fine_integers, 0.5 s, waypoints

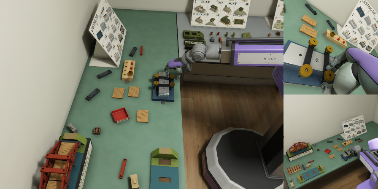R 635 -140 77, -1 0 -100, 92 -38 -1, 31, tips 15 24 122, 24 70 123, 7 71 122, -9 31 78, -18 32 70. Base. Camera 758 807 975, 3 -66 -75, -100 -7 2
63499,-14011,7655,-26097,-17420,224,3112,1462,2417,12178,2352,6995,12312,665,7065,12243,-854,3109,7838,-1799,3181,6993,0,0,0

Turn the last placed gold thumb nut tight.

63568,-14255,7748,-14163,-28014,111,3129,1498,2439,12169,2352,6999,12312,615,7122,12245,-855,3112,7739,-1772,3206,7050,-16,29,-1
